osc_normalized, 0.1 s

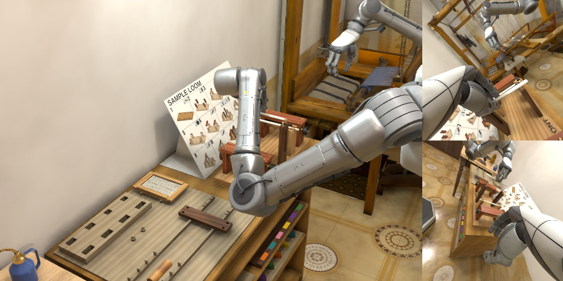R 649 -269 1003, 0 0 -100, 12 99 0, 43, tips 14 21 134, 25 80 136, 7 80 135, -11 43 71. L 607 164 982, 10 -27 -96, -37 88 -29, 3, tips 17 -41 134, 26 -60 136, 7 -61 135, -11 -47 60. Base. Camera -424 1069 1678, 71 -49 -51, -58 -81 -2

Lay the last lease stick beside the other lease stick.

[0.000, -0.002, -0.001, 0.000, 0.000, 0.000, 0.17, 0.000, 0.000, 0.000, 0.000, 0.000, 0.000, 0.000, 0.000, 0.000, 0.000, 0.000, 0.000, 0.052, -0.136, -0.013, -0.036, -0.003, -0.002, 1.00, 0.000, 0.000, 0.000, 0.000, 0.000, 0.000, 0.000, 0.000, 0.000, 0.000, 0.000, 0.000, 0.000, 0.000, 0.000]
